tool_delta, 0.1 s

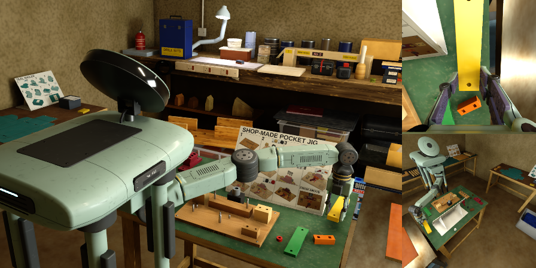R 525 789 1231, 0 100 0, 83 0 -56, 41. Base. Camera 1691, 1 36 93, 100 -2 0

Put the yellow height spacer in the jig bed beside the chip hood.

R477482464500500517491 B500500500
